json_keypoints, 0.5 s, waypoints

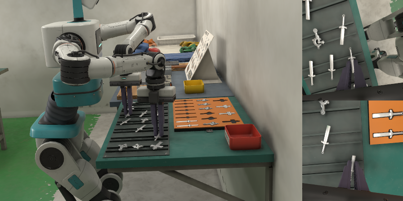R 364 -360 823, 0 0 -100, 95 -30 0, 8. L 248 -71 823, 0 0 -100, -98 22 0, 8. Base. Camera 316 -1655 1291, 2 97 -26, 100 -4 -6
{"right": {"points": [363.6, -359.3, 942.8, 350.2, -355.3, 822.8, 377.3, -363.9, 822.8]}, "left": {"points": [248.3, -71.0, 943.2, 234.6, -68.3, 823.1, 262.3, -74.5, 823.2]}, "base": [0.0, 0.0, 0.000]}

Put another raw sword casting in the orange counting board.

{"right": {"points": [369.1, -349.4, 963.4, 359.7, -347.6, 843.3, 379.3, -351.7, 843.4]}, "left": {"points": [261.8, -62.9, 964.1, 252.1, -61.6, 844.1, 271.9, -64.1, 844.2]}, "base": [-0.1, -0.1, 0.000]}
